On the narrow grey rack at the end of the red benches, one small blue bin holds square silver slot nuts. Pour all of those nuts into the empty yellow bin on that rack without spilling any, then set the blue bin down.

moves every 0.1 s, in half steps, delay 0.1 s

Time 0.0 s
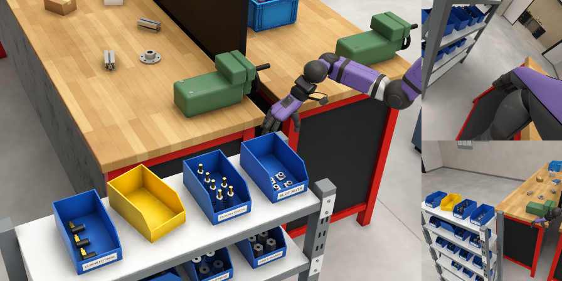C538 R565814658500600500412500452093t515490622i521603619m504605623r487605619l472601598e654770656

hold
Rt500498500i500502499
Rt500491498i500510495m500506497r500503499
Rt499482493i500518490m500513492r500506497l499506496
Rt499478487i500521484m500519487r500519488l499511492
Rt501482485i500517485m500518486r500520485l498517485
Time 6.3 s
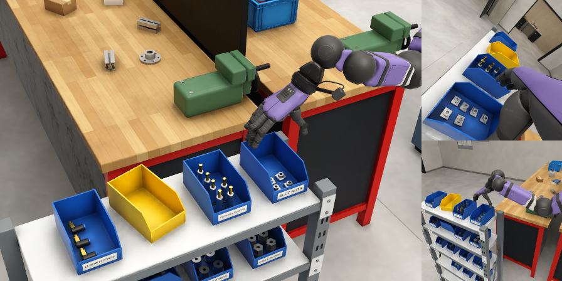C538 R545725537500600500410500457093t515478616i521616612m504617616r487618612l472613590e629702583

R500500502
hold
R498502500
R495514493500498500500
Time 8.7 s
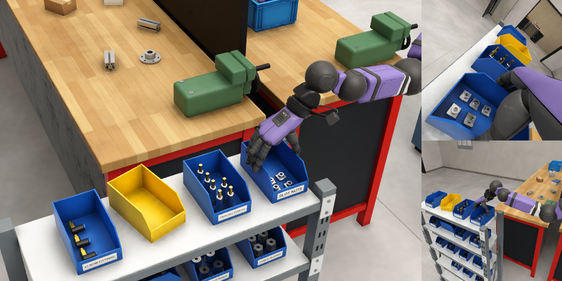C538 R543740535501600500410501455093t516490622i521604619m504600623r487606619l471599599e632712590

R491448494
R487424493498502502500t499536500r500494502l500502499
R489412494
R496416497
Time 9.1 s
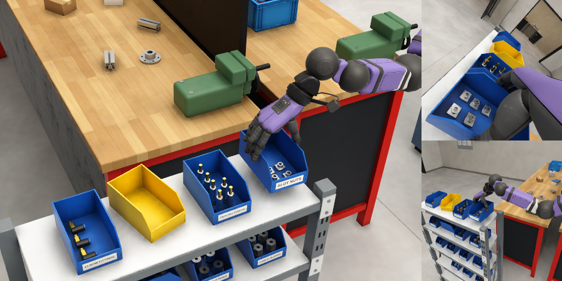C538 R542728534500600499410499456093t516490622i521604619m504600623r487605619l471603598e630706587

R498432498
R500454498502500500500t497535500l500499500
R500476500
hold
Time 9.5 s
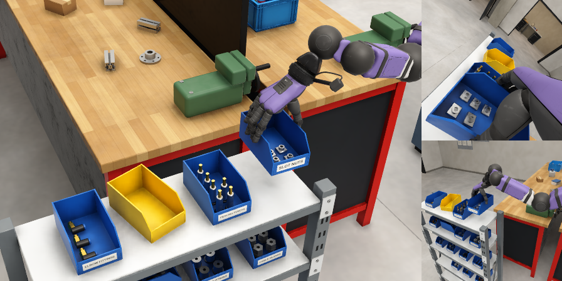C538 R542716534499600499410499456093t516490622i521605618m504600623r487606619l472602598e626695580

hold
hold
hold
B506500500
B516500500
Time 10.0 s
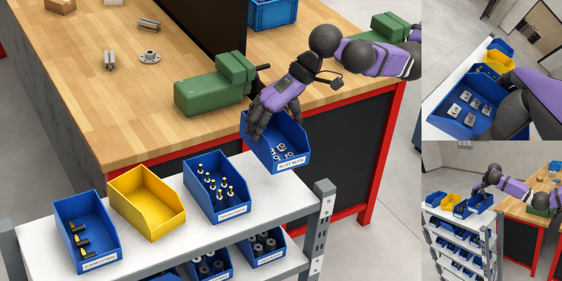C538 R542716534499600500410499456093t516490622i521605618m504600623r487606619l472602597e626694580

B529500500
B540500501
Rt496534500m501489501r501494502l500501500 B549500501
B556500501
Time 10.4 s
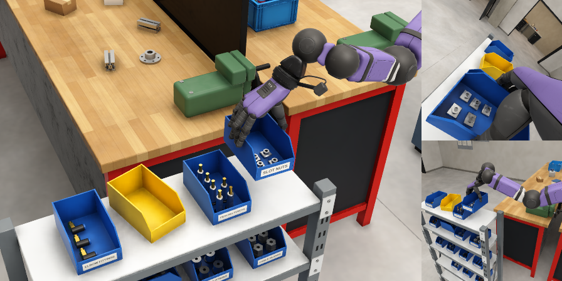C538 R530716527499600500410499456093t516490622i521605618m504600623r487606619l472602597e616694574

Ri500475505r501495502 B561500500
B565500500
B566499501
Rt499534500i499475505r500491503l500499501 B565499501
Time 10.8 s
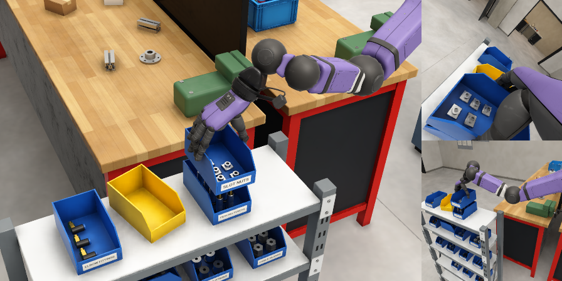C538 R506716514499600500410499456093t514490622i522605618m504601623r488608619l472603597e593694562

B561500501
R500498500 B556500501
Rl500498501 B549500501
B540500500
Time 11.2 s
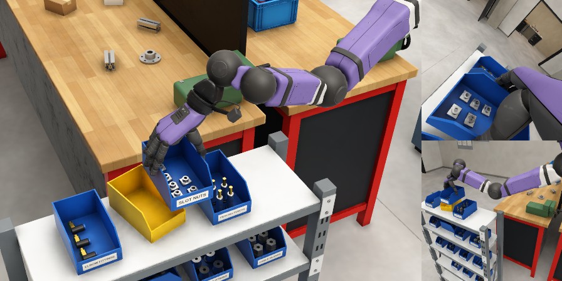C538 R483716502499600500410499456093t515490622i522605618m504600623r488607619l472602598e570694549

B529500500
Rt499533500r500492502l500501499 B517500500
hold
hold
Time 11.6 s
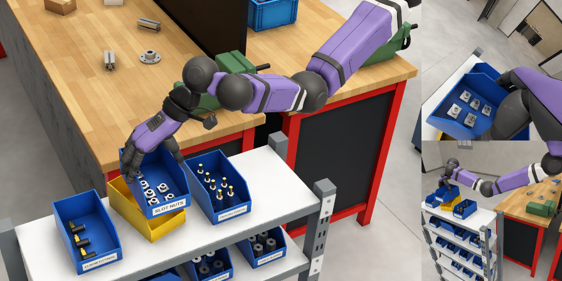C538 R473716496499600500410499456093t515490622i522605618m504600623r488606619l472601598e558694542

hold
hold
hold
R494494497498504500500
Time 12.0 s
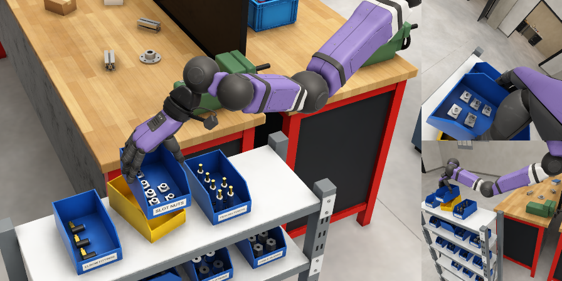C538 R474716497499600500410499456093t515490622i522605618m504600623r488606619l472602598e558694543

R491490494494508497500
R482482488489516496500
R476478485485522493500
R475476483483526493500
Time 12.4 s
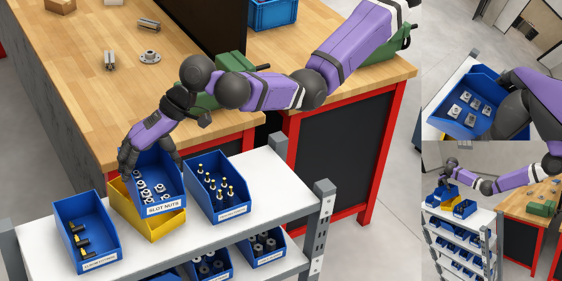C538 R471714494502600494407499464093t515490622i522605618m504600623r488606619l472602598e557692543

R474478485481528492500
R476482485481528492500
R478482488481530492500
R480484486480530490500t500533500i498474505r500493502l500501500
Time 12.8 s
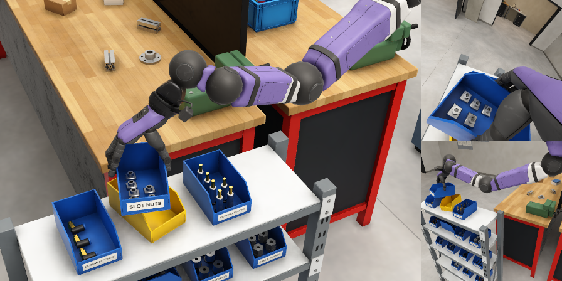C538 R466710491505598480401502484093t515490622i522605618m504600623r488606619l472602598e554688543

R480484488480528490500
R480486490481528492500
R481488490481528492500t500532500l500499501
R484486489481528492500
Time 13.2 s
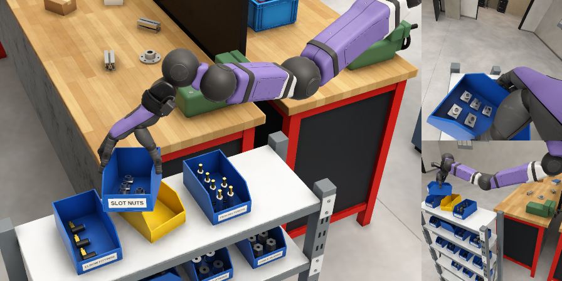C538 R462707488506593465400508505093t515490622i521605618m504600623r487605619l472603598e552684543

R483486491481530492500t499532500l500498501
R486488489481530492500
R485490491481528490500
R485490491481528490500i500474505l500501499
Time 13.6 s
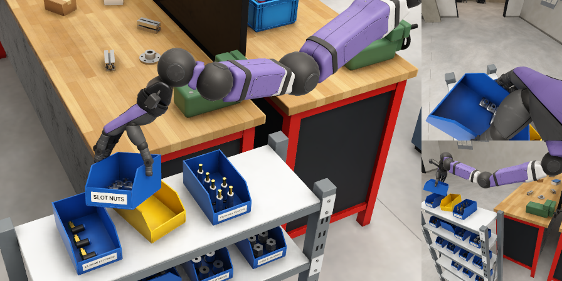C538 R458704485502587451404516525093t516490622i521605618m504600623r487605619l472601599e551681542

R485492491481528492500
R488496490481528492500
R487498491481530492500
R487500491481530490500
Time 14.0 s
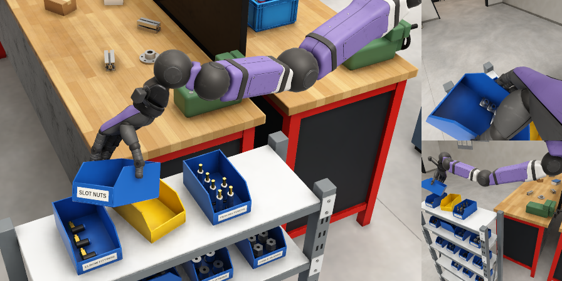C538 R455703483495580440413527541093t516490622i521605618m504600623r487605619l472602598e550679542

R489504492481528490500
R489502494481526492500t498532500m501488501l500501500
R491502494483524493500
R493502495489516494500
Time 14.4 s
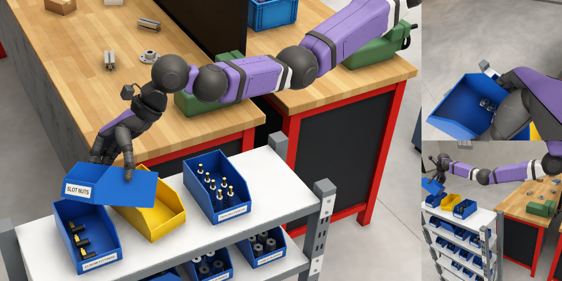C538 R453704481487571431425538554093t515490622i521605618m504600623r487605619l472602598e550677542

R494500497494510497500l500499501
hold
R500498498
R500498500498500500500t498531500l500498501
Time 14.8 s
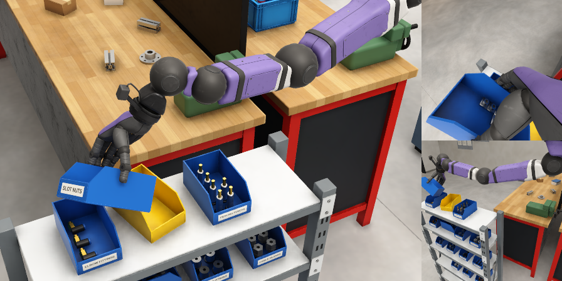C538 R452704480483569429430542557093t515490622i521605618m504600623r488605619l472602598e549676542

hold
hold
R500496502494500501500l500501499
R501494506487500504500
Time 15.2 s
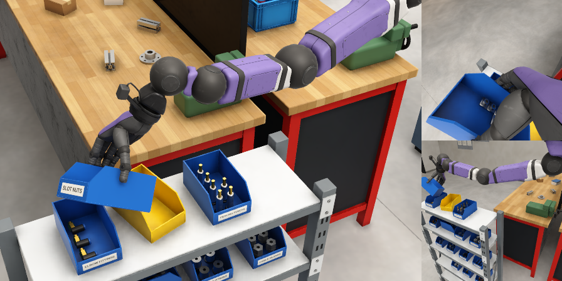C538 R452704480484568428430543557093t515490622i521605618m504600623r488605619l472600599e549676542

R503496515481498505500
R505496517477498506500l500502499
R504500521478500506500
R507502518478500508500
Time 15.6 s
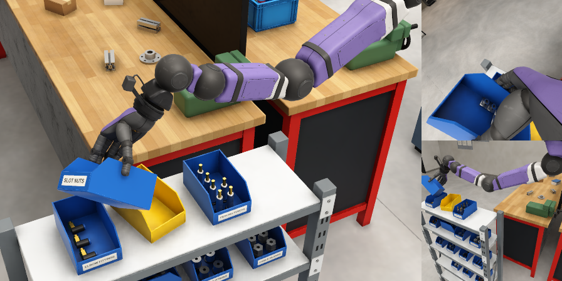C538 R452703483481557420428547550093t514490622i521605618m504600623r488605619l472602598e550690549

R506506522474500509500
R507512526470498509500
R509514528466498510500
R511516530464498509500t500530500i499474505
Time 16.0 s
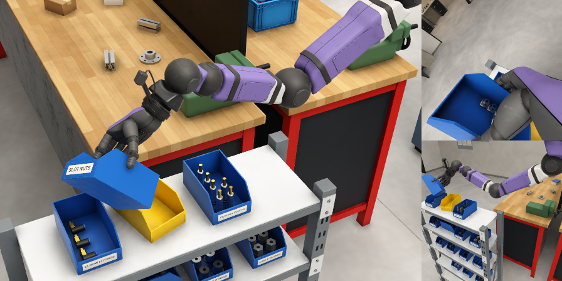C538 R454704487478539410424551541093t514490622i521605618m504600623r488605619l472603597e551703561

R509518530464496507500
R505516529464496507500
R505512527466496506500
R505510525468496506500
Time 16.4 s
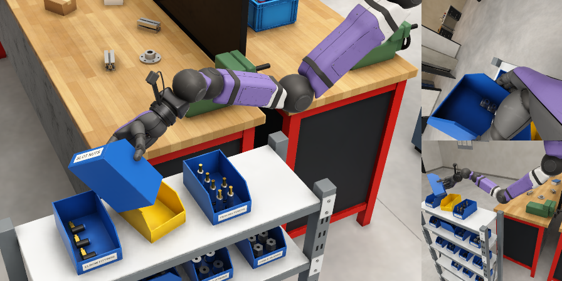C538 R456707493478513403420555525093t514490622i521605618m504600623r488606619l472603597e556714572

R502504523472496507500
R504506521475496505500
R502504521475498503500t501530500i499473505r500492502
R503506519477498504500
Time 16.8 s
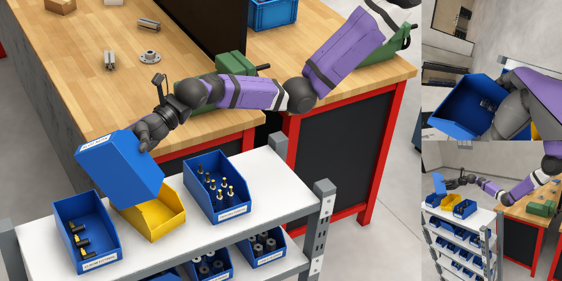C538 R457707498481492402417555512093t514490622i521605618m504600623r488606619l472603597e559720578

R503502519477498504500
R503502519477498504500
R501502518477498504500
R501500518477498504500
